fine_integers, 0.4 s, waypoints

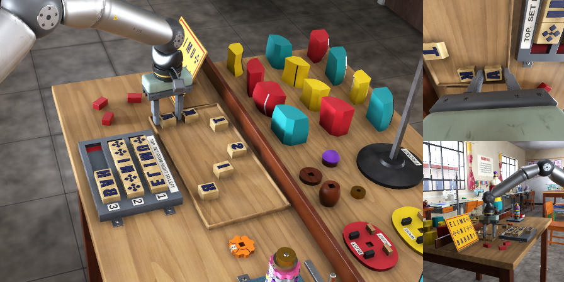R 609 312 808, 0 0 -100, -100 -9 0, 47. Base. Camera 277 -789 1643, 30 73 -62, 94 -34 5
60879,31155,80809,-23181,21145,-11,4678,0,0,0

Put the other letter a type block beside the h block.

60898,31102,80795,-23167,21153,-12,2578,7,2,0
